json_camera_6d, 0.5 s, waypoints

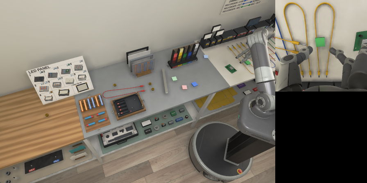R 1026 -311 1704, 0 54 84, -95 26 -17, 55, tips 0 -40 176, 30 125 157, 0 38 178, -30 125 157. Base. Camera 1334, 0 -54 -84
{"arm": {"position": [1.026, -0.311, 1.704], "rotation": [0.314, 0.799, -0.513, -0.949, 0.262, -0.172], "gripper": 0.055, "thumb": [0.000, -0.040, 0.176], "index": [0.030, 0.125, 0.157], "middle": [0.000, 0.038, 0.178], "ring": [-0.030, 0.125, 0.157]}, "base": [0.000, 0.000, 0.000]}

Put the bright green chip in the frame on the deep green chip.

{"arm": {"position": [1.028, -0.299, 1.725], "rotation": [0.292, 0.806, -0.515, -0.956, 0.241, -0.165], "gripper": 0.056, "thumb": [0.000, -0.041, 0.176], "index": [0.030, 0.124, 0.157], "middle": [0.000, 0.038, 0.178], "ring": [-0.030, 0.125, 0.157]}, "base": [0.000, 0.000, 0.000]}
